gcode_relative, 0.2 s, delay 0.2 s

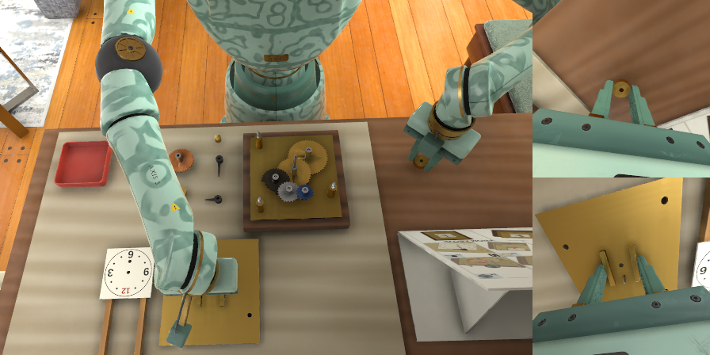R 699 -131 30, -1 -1 -100, 1 -100 1, 48. L 462 280 38, 1 0 -100, 68 73 1, 26. Base. Camera 818 -17 706, -44 -2 -90, 2 100 -3

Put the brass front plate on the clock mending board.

T1 G91 G1 X-0.2 Y0.6 Z-4.2 A0.0 B0.0 C0.0 S37.6
T2 G91 G1 X0.0 Y0.0 Z0.0 A0.0 B0.0 C0.0 S0.0
